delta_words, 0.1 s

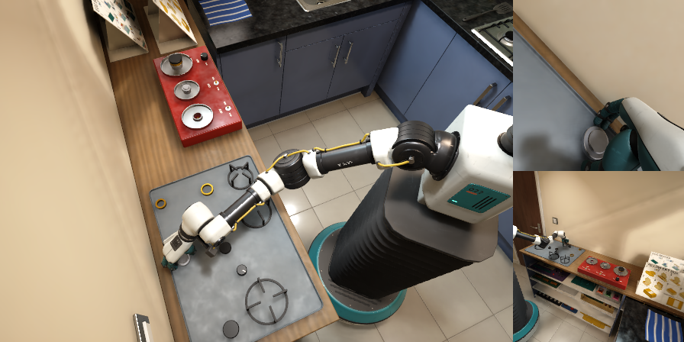R -249 1039 244, 0 100 0, -82 0 -58, 56, tips 15 11 125, 24 82 125, 7 82 125, -10 40 66, -21 39 60. Base. Camera 1975, 0 87 49, 100 0 0

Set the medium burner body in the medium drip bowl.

R away 1 close 10t500505500i500495500m500495500r500500499l501500500 B500500500
